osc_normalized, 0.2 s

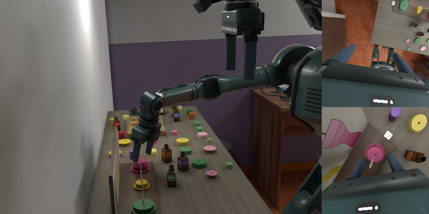R 602 -201 71, 19 -17 -97, -64 -77 1, 64. L 395 223 435, 0 0 -100, 0 -100 0, 110. Base. Camera 612 898 554, -7 -96 -27, -100 9 -4

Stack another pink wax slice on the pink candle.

[-0.022, -0.013, 0.266, 0.000, 0.000, 0.000, -0.17, 0.000, 0.000, 0.000, 0.000, 0.000, 0.000, -1.00, 0.000, 0.000, 0.000]
